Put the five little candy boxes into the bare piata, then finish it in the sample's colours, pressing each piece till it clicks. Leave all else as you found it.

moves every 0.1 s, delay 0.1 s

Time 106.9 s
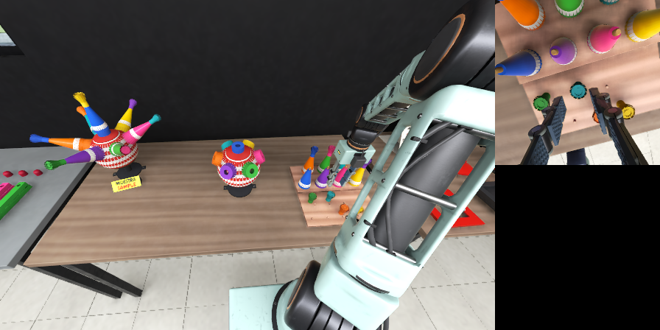C545 R586643360499600500600501503041e559517300

R500511498
hold
hold
hold
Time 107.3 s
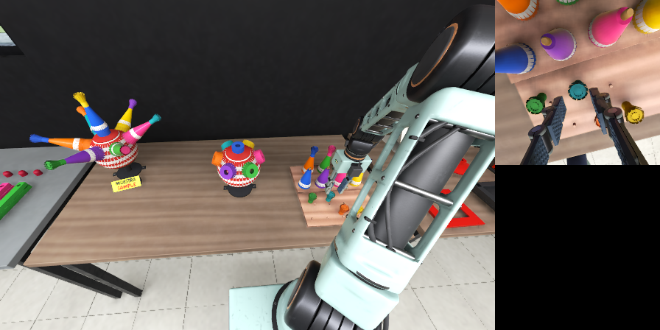C545 R586647359499600500600501503041e560518301

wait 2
R501506501
R501513502
R500518502
R500517501
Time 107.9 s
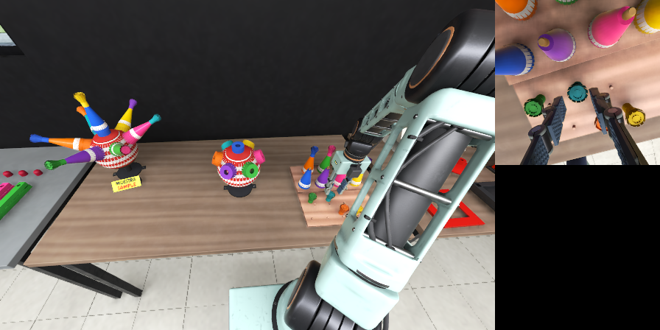C545 R587651360499600500600501503041e561520304

R500514500
R500511500500500499476
R500507500
R500504500
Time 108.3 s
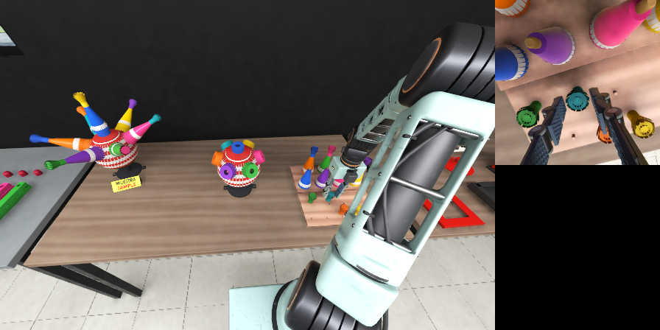C545 R587656360500600500600500503038e562522306

hold
hold
hold
hold
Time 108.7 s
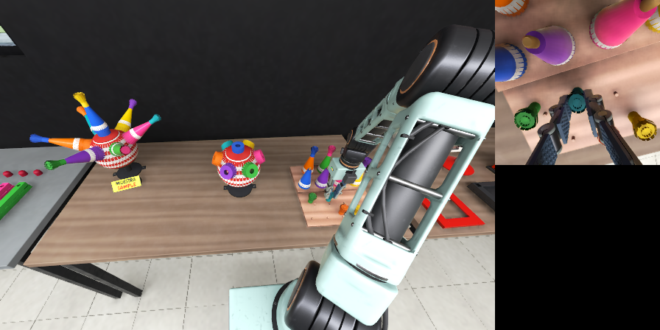C545 R587657360500600500600500503020e562522307

hold
hold
R500489500500500500496
R501477501
R504465506
